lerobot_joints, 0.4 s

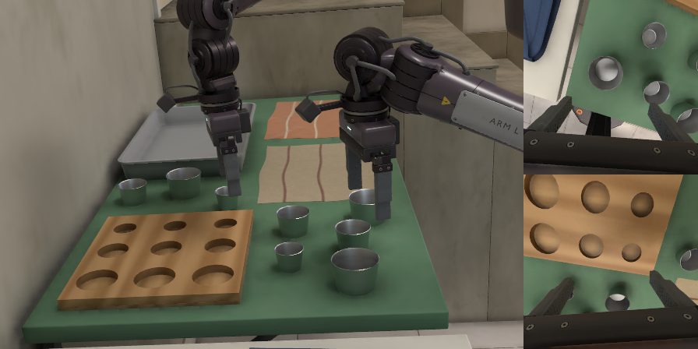R joints 79 39 -93 73 -77 -2 124, 549 -243 121, -2 6 -100, -3 -100 -6, 110. L joints 7 -5 -42 105 2 -114 41, 373 -42 139, 0 0 -100, 0 -100 0, 110. Torso joints 837. Base. Camera 691 881 556, -16 -92 -36, -98 20 -8
{"right_j1.pos": 78.9, "right_j2.pos": 39.2, "right_j3.pos": -93.3, "right_j4.pos": 72.5, "right_j5.pos": -76.6, "right_j6.pos": -1.7, "right_j7.pos": 124.5, "right_grip.pos": 100, "left_j1.pos": 6.7, "left_j2.pos": -4.8, "left_j3.pos": -42.2, "left_j4.pos": 105.5, "left_j5.pos": 2.1, "left_j6.pos": -113.6, "left_j7.pos": 40.6, "left_grip.pos": 100, "t1.pos": 836.5, "forward.pos": 0.0, "left.pos": 0.0, "turn_left.pos": 0.0}

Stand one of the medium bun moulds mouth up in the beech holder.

{"right_j1.pos": 81.7, "right_j2.pos": 36.5, "right_j3.pos": -96.0, "right_j4.pos": 71.0, "right_j5.pos": -77.2, "right_j6.pos": -2.7, "right_j7.pos": 124.8, "right_grip.pos": 100, "left_j1.pos": 6.7, "left_j2.pos": -4.8, "left_j3.pos": -42.3, "left_j4.pos": 105.4, "left_j5.pos": 2.1, "left_j6.pos": -113.5, "left_j7.pos": 40.6, "left_grip.pos": 100, "t1.pos": 837.4, "forward.pos": 0.0, "left.pos": 0.0, "turn_left.pos": 0.0}
